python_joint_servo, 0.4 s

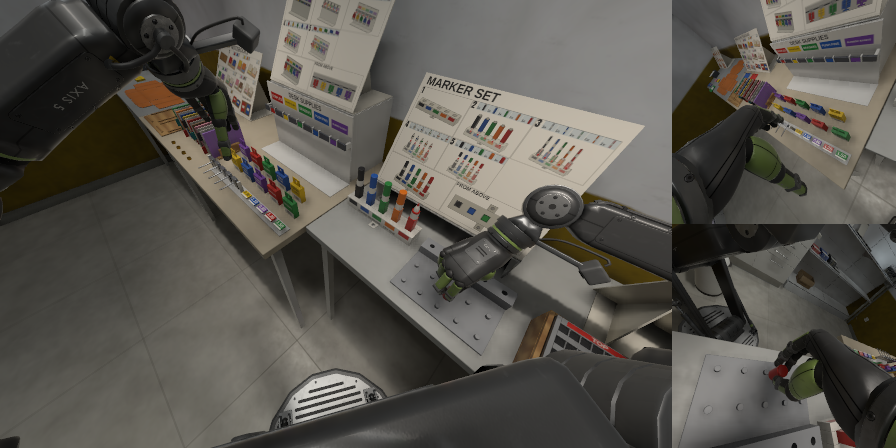R joints 111 100 -118 130 118 -73 -72, 242 -300 80, 0 0 -100, -13 99 0, 12, tips 15 32 124, 24 59 126, 6 59 125, -10 40 61, -21 40 55. L joints 100 28 -70 90 -114 96 -123, 554 98 301, 0 0 -100, -100 0 0, 96, tips 15 12 123, 21 -106 124, 4 -106 125, -13 -107 122, -28 -104 102. Torso joints 378. Base. Camera 96 -18 524, 64 -14 -75, -21 -98 0
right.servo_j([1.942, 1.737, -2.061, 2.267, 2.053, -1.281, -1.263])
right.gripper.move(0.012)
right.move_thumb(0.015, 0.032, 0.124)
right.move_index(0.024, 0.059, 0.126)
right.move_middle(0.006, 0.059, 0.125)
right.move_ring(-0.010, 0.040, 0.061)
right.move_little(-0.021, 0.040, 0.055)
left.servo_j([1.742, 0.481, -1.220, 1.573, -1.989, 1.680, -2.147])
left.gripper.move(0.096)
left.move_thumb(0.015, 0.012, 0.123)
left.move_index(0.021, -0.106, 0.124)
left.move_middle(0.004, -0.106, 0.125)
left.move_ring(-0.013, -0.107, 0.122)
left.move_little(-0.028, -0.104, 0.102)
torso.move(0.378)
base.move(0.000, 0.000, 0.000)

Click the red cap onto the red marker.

right.servo_j([1.962, 1.445, -1.949, 1.960, 2.209, -1.279, -1.180])
right.gripper.move(0.000)
right.move_thumb(0.017, 0.047, 0.119)
right.move_index(0.022, 0.050, 0.123)
right.move_middle(0.006, 0.052, 0.122)
right.move_ring(-0.010, 0.041, 0.058)
right.move_little(-0.021, 0.041, 0.052)
left.servo_j([1.743, 0.483, -1.220, 1.576, -1.989, 1.681, -2.146])
